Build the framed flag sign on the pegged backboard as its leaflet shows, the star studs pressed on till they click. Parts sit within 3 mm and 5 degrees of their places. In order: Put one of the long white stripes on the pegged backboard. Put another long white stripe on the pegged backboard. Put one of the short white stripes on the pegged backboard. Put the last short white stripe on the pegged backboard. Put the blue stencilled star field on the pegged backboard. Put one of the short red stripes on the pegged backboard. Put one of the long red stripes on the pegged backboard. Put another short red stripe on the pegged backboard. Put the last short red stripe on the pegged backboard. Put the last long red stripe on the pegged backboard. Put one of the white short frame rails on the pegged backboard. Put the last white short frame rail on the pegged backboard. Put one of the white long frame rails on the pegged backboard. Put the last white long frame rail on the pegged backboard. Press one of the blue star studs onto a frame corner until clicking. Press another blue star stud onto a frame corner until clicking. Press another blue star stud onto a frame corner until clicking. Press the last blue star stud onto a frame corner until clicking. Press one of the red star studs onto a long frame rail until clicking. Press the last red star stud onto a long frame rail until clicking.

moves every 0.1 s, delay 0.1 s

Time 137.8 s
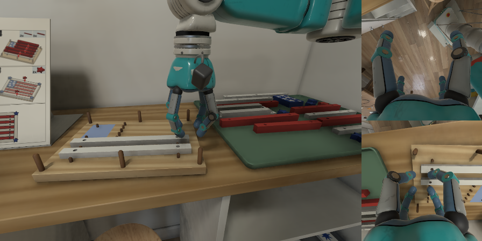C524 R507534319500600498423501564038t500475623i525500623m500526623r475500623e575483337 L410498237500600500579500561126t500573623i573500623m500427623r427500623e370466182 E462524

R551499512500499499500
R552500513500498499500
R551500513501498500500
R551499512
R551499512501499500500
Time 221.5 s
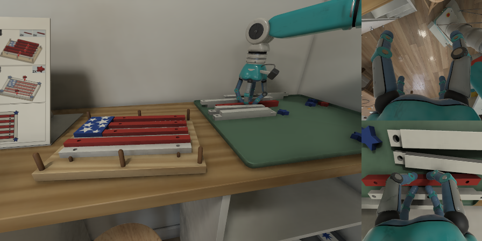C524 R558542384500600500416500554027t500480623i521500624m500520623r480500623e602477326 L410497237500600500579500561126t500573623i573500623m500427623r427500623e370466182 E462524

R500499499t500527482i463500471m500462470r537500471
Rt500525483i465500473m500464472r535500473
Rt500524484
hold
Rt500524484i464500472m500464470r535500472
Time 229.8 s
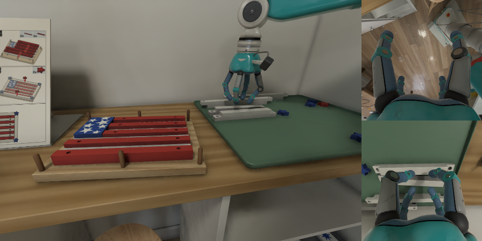C524 R545533366500600499418500557042t500473623i527500623m500528623r472500623e604468325 L410498237500600500579500561126t500573623i573500623m500427623r427500623e370466182 E462524

R505499503
hold
hold
hold
R502500494
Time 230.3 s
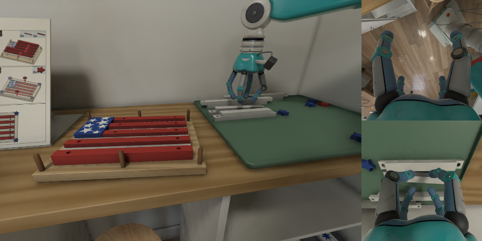C524 R548533368500600499418501557042t500473623i527500623m500528623r472500623e604468325 L410498237500600500579500561126t500573623i573500623m500427623r427500623e370466182 E462524

R503502489
R503504486501500500500
R503507486
R503508491
R501508497
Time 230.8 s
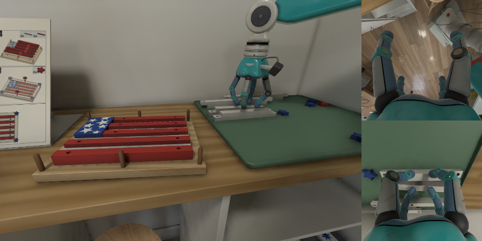C524 R549536362500600500418500557042t500473623i527500623m500528623r472500623e607467323 L410498237500600500579500561126t500573623i573500623m500427623r427500623e370466182 E462524

R500507499
R500505500
R501503500
R501503499
R500503499
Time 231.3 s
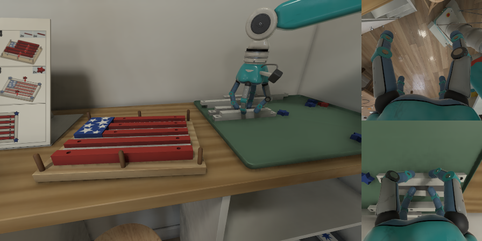C524 R549540362500600500418500557042t500473623i527500623m500528623r472500623e607468323 L410498237500600500579500561126t500573623i573500623m500427623r427500623e370466182 E462524

R500503500
hold
hold
Rt500504500i495500500m500496500r503500500
Rt500505500i494500500m500495500r504500500
Rm500495500r504500500
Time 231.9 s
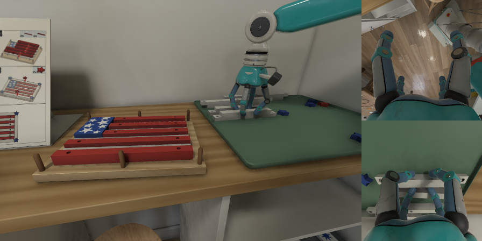C524 R549541362500600500418500557041t500473623i527500623m500527623r473500623e607469323 L410498237500600500579500561126t500573623i573500623m500427623r427500623e370466182 E462524

Rt500505500i494500500m500495500r504500500
Rt500504500m500495500r504500500
Ri499500500m500499500r504500500
Rt500505498i490500496m500491496r508500497
Rt500516492i475500486m500475487r523500488
Rt500523485i465500476m500466477r533500478
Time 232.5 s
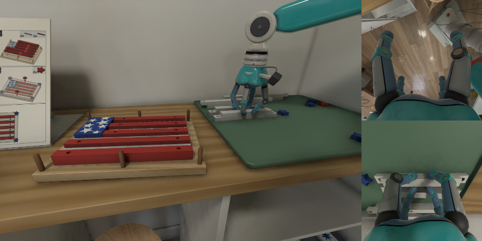C524 R549541362500600500418500557030t500479623i521500624m500522623r477500623e607469323 L410498237500600500579500561126t500573623i573500623m500427623r427500623e370466182 E462524

R500499499t500520488i470500480m500470482r528500483
Rt500518490i472500482m500472483r526500485
Ri472500483m500473484
hold
R501497499
R501489499
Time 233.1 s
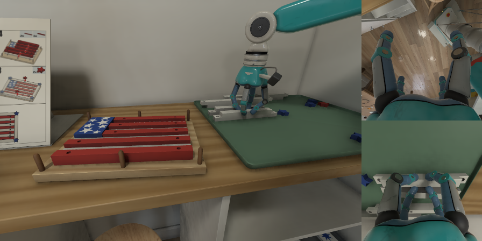C524 R549541362500600500418500557025t500482622i519500623m500520622r480500622e607469323 L410498237500600500579500561126t500573623i573500623m500427623r427500623e370466182 E462524

R499481498500499501500
R492479493500493501500
R483480486500486500500
R475485479500478499500
R470490475500472500500
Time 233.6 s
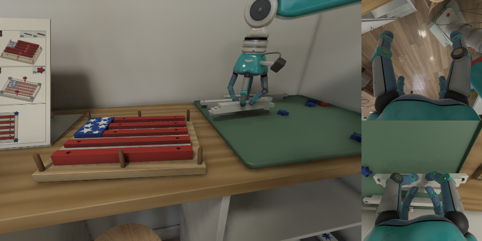C524 R544533358500600500410500544025t500482622i519500623m500520622r480500622e607466323 L410498237500600500579500561126t500573623i573500623m500427623r427500623e370466182 E462524

R471493475500470500500
R472495476500469500500
R473496477499469500500
R474496478499469500500
R474496478500469500500t500517491i473500483r525500486
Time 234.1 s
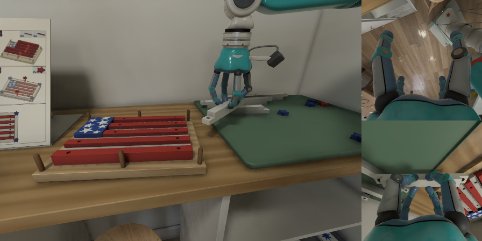C524 R528530345500600499401500487025t500482622i519500623m500520622r480500622e600471328 L410498237500600500579500561126t500573623i573500623m500427623r427500623e370466182 E462524

R474497477500470500500e478507511
R472496476500470500500
R471496475500471500500
R473496476500475500500
R476496479500481500500
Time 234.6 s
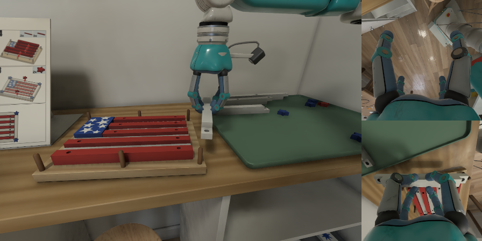C524 R513528333500600500423500436025t500482622i519500623m500520622r480500622e587475334 L410498237500600500579500561126t500573623i573500623m500427623r427500623e370466182 E462524

R483498485499488500500
R491500491499494500500
R497499496
hold
R500499499
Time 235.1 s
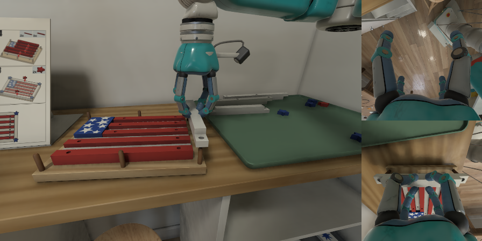C524 R507528327501600499434500425025t500482622i519500623m500520622r480500622e578478337 L410498237500600500579500561126t500573623i573500623m500427623r427500623e370466182 E462524

hold
hold
hold
R501499499501500500500
R502499498501500501500
R502500498501500501500
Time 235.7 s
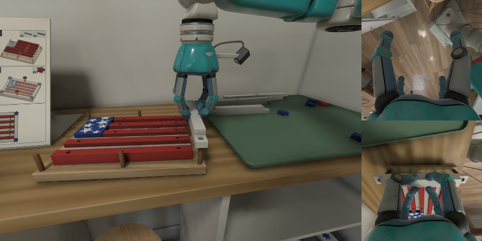C524 R507529327500600499434500425025t500482622i519500623m500520622r480500622e578478337 L410498237500600500579500561126t500573623i573500623m500427623r427500623e370466182 E462524

R501501499
R500502499
R501503499
R501504500
R501504500
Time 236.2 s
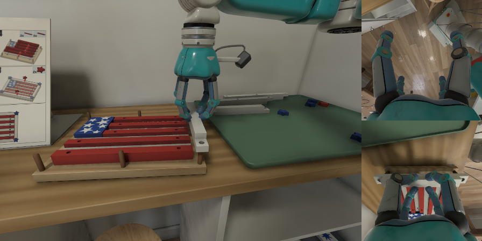C524 R507530327500600500434500425025t500482622i519500623m500520622r480500622e579479336 L410498237500600500579500561126t500573623i573500623m500427623r427500623e370466182 E462524

R502505499
R502505499t500516491i474501484m501474484r525501486
R502505500
R502505500
R502505500i473501483m501473484r525501485
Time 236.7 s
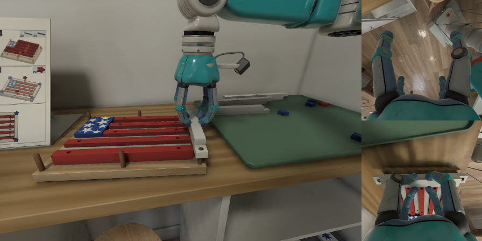C524 R507533327499600500434500425025t500482622i519500623m500520622r479500622e579481336 L410498237500600500579500561126t500573623i573500623m500427623r427500623e370466182 E462524

R502505500
R502505499
R502504499
R501504499
R501505500
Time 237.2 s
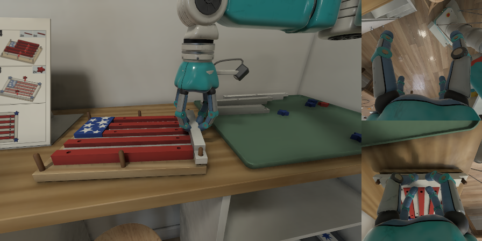C524 R507536327499600500434500425025t500482622i519500623m500520622r480500622e579482336 L410498237500600500579500561126t500573623i573500623m500427623r427500623e370466182 E462524

R501504500
hold
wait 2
R501499499t500509496i485501493m500485493r514501494
Rt500499500i499500500m500499500r501500500
Rt500498500i501500500m500501500r499500500
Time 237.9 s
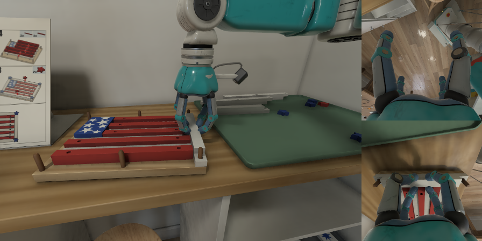C524 R507537327500600500434500425025t500482622i519500623m500520622r479500622e579483336 L410498237500600500579500561126t500573623i573500623m500427623r427500623e370466182 E462524

Rt500498500i503500500m500503500r497500500
Rt500497500i503500500m500503500r497500500
hold
Ri502500500m500502500r498500500
hold
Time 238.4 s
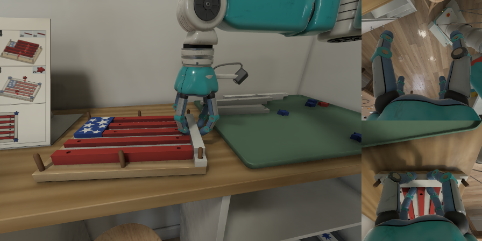C524 R507538327500600500434500425034t500477622i523500623m500525623r475500623e579483336 L410498237500600500579500561126t500573623i573500623m500427623r427500623e370466182 E462524

hold
hold
R501494500
R501486501500501500500
R505483507500506500500
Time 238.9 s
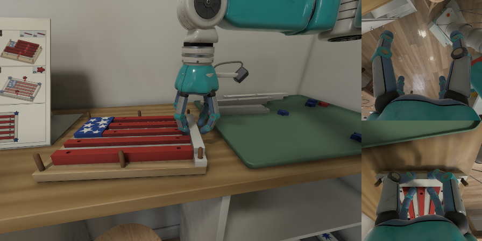C524 R507536327500600500434500425036t500477623i524500623m500526623r474500623e579483336 L410498237500600500579500561126t500573623i573500623m500427623r427500623e370466182 E462524

R513485519500514500500t500499500i502500500r501500500
R519490528500521500500t500496500i504500500m500502500r499500500
R522496532500527500500r498500500
R522499533500530500500
R521500531500531500500
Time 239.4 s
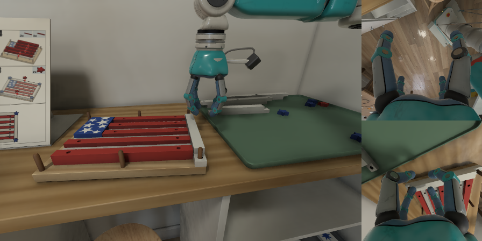C524 R515531340500600500412500453040t500473623i527500623m500527623r473500623e587477334 L410498237500600500579500561126t500573623i573500623m500427623r427500623e370466182 E462524

R520500529500531500500t500499501
R519500529500531500500
R519501529500531500500
R519501528500531500500
R520501529500531500500
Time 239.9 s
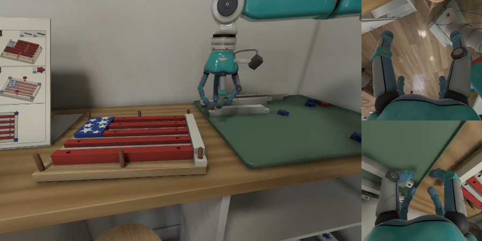C524 R526532356500600499401500510042t500472623i528500623m500527623r472500623e594475331 L410498237500600500579500561126t500573623i573500623m500427623r427500623e370466182 E462524

R522501531501531500500e504496498
R521501531501527500500e502497499
R519501529500522500500e500500500
R516501523500516500500e500501500
R511499515500510500500
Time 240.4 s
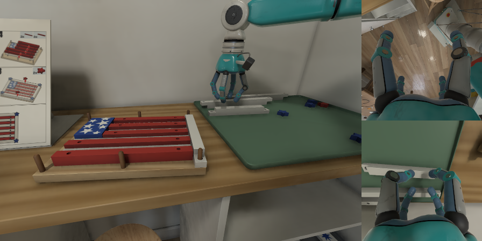C524 R537534373500600499418501557042t500472623i528500623m500527623r472500623e595474330 L410498237500600500579500561126t500573623i573500623m500427623r427500623e370466182 E462524

R506498508500505500500
hold
hold
R500499499
hold
R501501496
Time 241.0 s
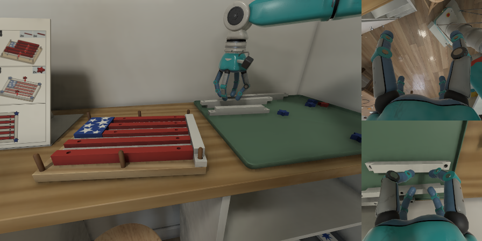C524 R539534376500600499422501562042t500472623i528500623m500527623r472500623e595474331 L410498237500600500579500561126t500573623i573500623m500427623r427500623e370466182 E462524

R501504490501500500500
R502509488
R502513490501500500500
R501514494
R501510497
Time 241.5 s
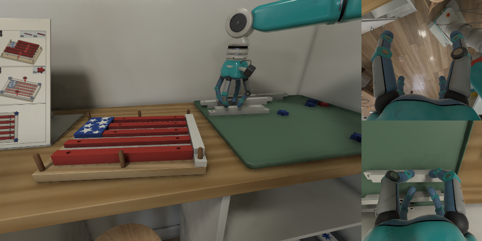C524 R539540371500600501422500562042t500472623i528500623m500527623r472500623e598476329 L410498237500600500579500561126t500573623i573500623m500427623r427500623e370466182 E462524

R500505499
hold
hold
Rt500505500i496500500m500496500r503500501
Rt500506500i495500500m500495500r509500501
Rt500506500i495500500r504500500
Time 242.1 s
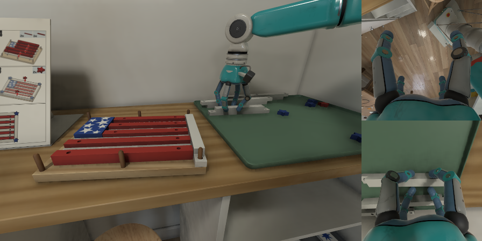C524 R539541371500600500422500562041t500473624i527500623m500527623r473500623e598476329 L410498237500600500579500561126t500573623i573500623m500427623r427500623e370466182 E462524

Rt500506500i495500500m500495500r506500500
Ri495500500m500495500r502500500
Rt500507497i491500496m500491497r511500496
Rt500516491i477500487m500477487r526500486
Rt500521487i471500481m500471481r532500479
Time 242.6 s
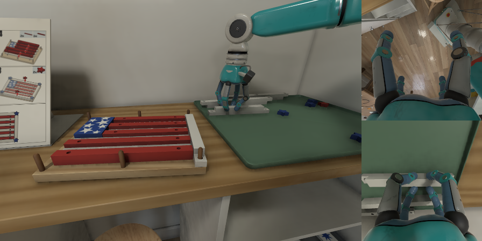C524 R539541371500600501422500562028t500480624i521500623m500521623r479500623e598476329 L410498237500600500579500561126t500573623i573500623m500427623r427500623e370466182 E462524

Rt500517490i477500486m500476485r527500484
Rt500516491i478500487m500477487r525500485
Rt500517491i477500487m500476486r526500485
Rt500518490i475500485m500475485r527500483
Rm500474485r528500483
R501497499
R500489499500499500500
R498479498500497500500
R489470493500494500500
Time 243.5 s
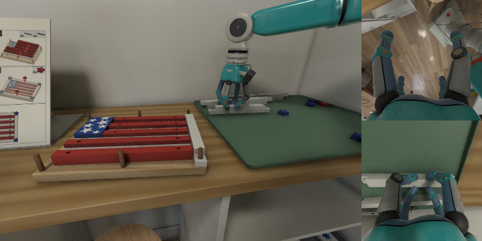C524 R539540371500600500421500562025t500481622i519500622m500520622r480500623e598476329 L410498237500600500579500561126t500573623i573500623m500427623r427500623e370466182 E462524

R479466486500490500500
R467473479500485500500
R457483475500482500500
R453493473500481499500
R452498472500479499500e465509513
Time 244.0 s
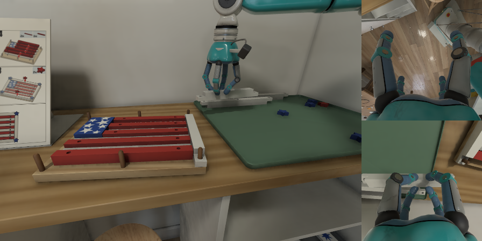C524 R525526363500600501410500543025t500481622i519500622m500520622r480500623e591474332 L410498237500600500579500561126t500573623i573500623m500427623r427500623e370466182 E462524

R453499471500477500500e465506511
R453500471500476500500
R453500471500476500500
R453500472500475500500
R453500472500475500500
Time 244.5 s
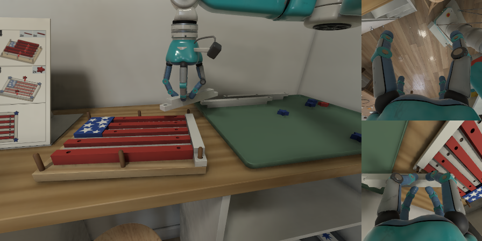C524 R499526348501600501400501501025t500481622i519500622m500520622r480500623e571478338 L410498237500600500579500561126t500573623i573500623m500427623r427500623e370466182 E462524

R453500471500475501500
R453500471500475501500
R453500472500476500500
R453500471500478500500i476500486m499475485
R454500471500479500500m499475485
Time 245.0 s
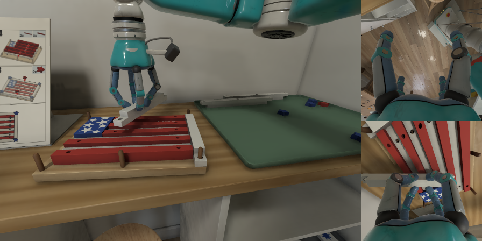C524 R473527333500600501411500455025t500481622i519500622m500520622r480500623e545481338 L410498237500600500579500561126t500573623i573500623m500427623r427500623e370466182 E462524

R454500472501481500500m499475485
R455499473501484501500m499474485
R462499476500487501500m499474485
R470499481500490501500m499474485
R480500487500495500500m499474485
